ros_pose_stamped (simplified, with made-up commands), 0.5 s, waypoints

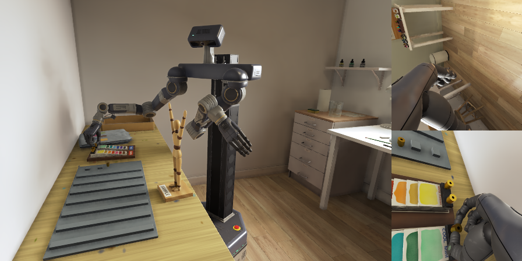R 506 -480 49, -1 0 -100, 91 41 0, 3, tips 18 34 106, 21 60 108, 7 44 72, -10 40 64, -21 39 57. L 200 341 186, -70 29 -65, -58 -76 29, 96, tips 15 12 123, 21 -106 124, 4 -106 125, -13 -107 122, -28 -104 102. Base. Camera 1057 882 533, -70 -66 -27, -69 72 1
right_pose: {position: {x: 0.5059, y: -0.4796, z: 0.0490}, orientation: {x: -0.542, y: -0.840, z: 0.000, w: 0.003}}
right_gripper: {position: 0.0028}
right_thumb: {thumb_x: 0.0182, thumb_y: 0.0340, thumb_z: 0.1061}
right_index: {index_x: 0.0210, index_y: 0.0598, index_z: 0.1081}
right_middle: {middle_x: 0.0067, middle_y: 0.0436, middle_z: 0.0721}
right_ring: {ring_x: -0.0097, ring_y: 0.0401, ring_z: 0.0637}
right_little: {little_x: -0.0210, little_y: 0.0389, little_z: 0.0573}
left_pose: {position: {x: 0.1996, y: 0.3412, z: 0.1856}, orientation: {x: 0.840, y: -0.346, z: -0.418, w: 0.000}}
left_gripper: {position: 0.0960}
left_thumb: {thumb_x: 0.0150, thumb_y: 0.0120, thumb_z: 0.1231}
left_index: {index_x: 0.0211, index_y: -0.1057, index_z: 0.1242}
left_middle: {middle_x: 0.0040, middle_y: -0.1062, middle_z: 0.1253}
left_ring: {ring_x: -0.0125, ring_y: -0.1069, ring_z: 0.1215}
left_little: {little_x: -0.0282, little_y: -0.1044, little_z: 0.1022}
base: {forward: 0.0000, left: 0.0000, turn_left: 0.000}

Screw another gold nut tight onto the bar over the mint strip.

right_pose: {position: {x: 0.5041, y: -0.4780, z: 0.0501}, orientation: {x: -0.710, y: -0.704, z: 0.001, w: 0.005}}
right_gripper: {position: 0.0000}
right_thumb: {thumb_x: 0.0202, thumb_y: 0.0570, thumb_z: 0.0911}
right_index: {index_x: 0.0229, index_y: 0.0378, index_z: 0.0921}
right_middle: {middle_x: 0.0067, middle_y: 0.0437, middle_z: 0.0665}
right_ring: {ring_x: -0.0096, ring_y: 0.0401, ring_z: 0.0582}
right_little: {little_x: -0.0206, little_y: 0.0399, little_z: 0.0528}
left_pose: {position: {x: 0.1993, y: 0.3414, z: 0.1856}, orientation: {x: 0.840, y: -0.347, z: -0.418, w: 0.001}}
